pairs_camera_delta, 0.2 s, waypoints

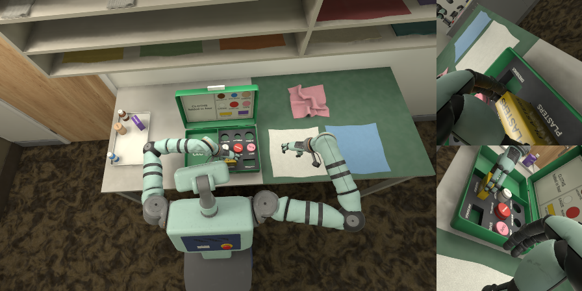R 339 37 1078, 7 39 92, -91 -36 22, 48, tips 13 9 104, 18 69 106, 3 70 105. L 56 79 1198, 7 39 92, -100 6 5, 69, tips 13 -1 104, 18 -82 105, 4 -83 105. Base. Camera 1209, -7 -39 -92

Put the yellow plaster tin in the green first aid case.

R: position x=+0 y=+0 z=+0 grip=+1 thumb thumb_x=+0 thumb_y=+0 thumb_z=+0 index index_x=+0 index_y=+0 index_z=+0 middle middle_x=+0 middle_y=+0 middle_z=+0 | L: position x=+1 y=+3 z=+8 grip=-15 thumb thumb_x=+0 thumb_y=-16 thumb_z=+0 index index_x=+0 index_y=+10 index_z=+1 middle middle_x=+0 middle_y=+5 middle_z=+0
